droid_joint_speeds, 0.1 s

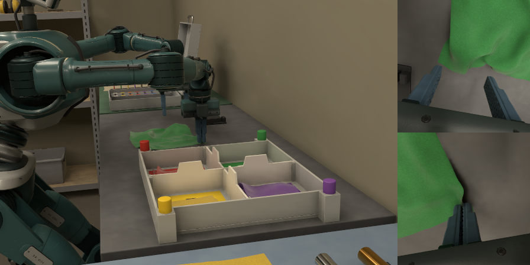R joints 91 11 -98 80 93 -82 -22, 487 3 16, 0 2 -100, 100 1 0, 2. L joints 100 47 -100 109 96 -86 -29, 436 193 66, 0 0 -100, -100 -1 0, 64. Torso joints 305. Base. Camera 232 -1376 401, 17 95 -25, 98 -19 -4

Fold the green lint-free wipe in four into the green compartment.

[0.00, 0.00, 0.00, 0.00, 0.00, 0.00, 0.00, 0.99, 0.11, 0.01, 0.10, -0.03, 0.12, -0.15, -0.03, 0.42, 0.000, 0.000, 0.000, 0.00]
